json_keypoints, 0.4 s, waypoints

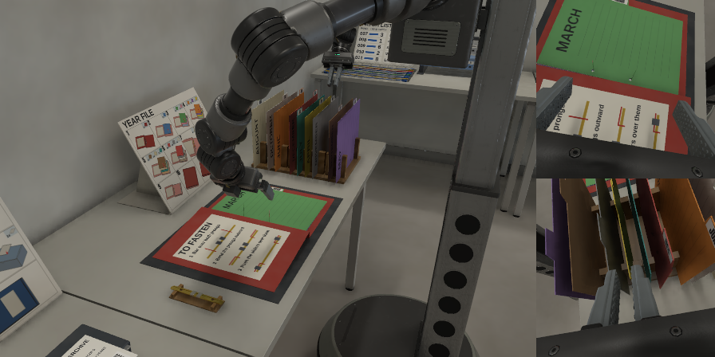R 403 -373 263, -3 67 -74, 100 -1 -5, 14. L 414 339 145, -1 -71 -71, -100 1 0, 110. Base. Camera -40 1306 690, 35 -83 -43, -92 -39 1
{"right": {"points": [405.9, -453.7, 351.3, 385.5, -372.9, 263.3, 419.8, -373.3, 261.7]}, "left": {"points": [415.3, 423.4, 230.3, 349.4, 339.2, 145.4, 479.4, 338.3, 145.0]}, "base": [0.0, 0.0, 0.000]}

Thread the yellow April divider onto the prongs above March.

{"right": {"points": [405.9, -430.0, 296.9, 385.0, -350.0, 208.2, 419.3, -350.2, 206.6]}, "left": {"points": [415.4, 423.3, 230.3, 349.6, 339.2, 145.4, 479.6, 338.3, 145.0]}}
